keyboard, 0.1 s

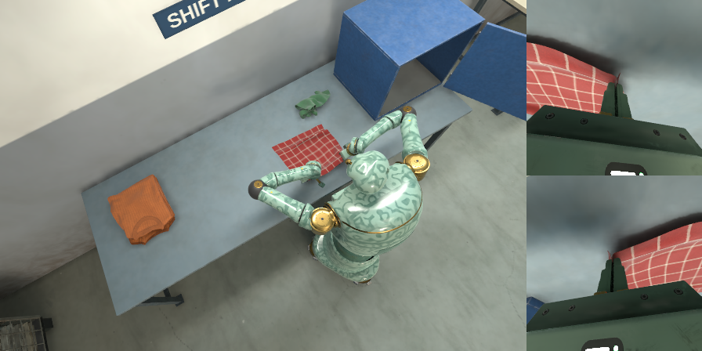R 300 1491 726, -13 97 22, -87 -1 -48, 2. L 74 1491 606, -12 97 23, -87 1 -50, 2. Base. Camera 1547, -10 92 39, 99 11 0

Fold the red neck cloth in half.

R> d4 f5 s6 x2 L> d4 f6 s7 x2
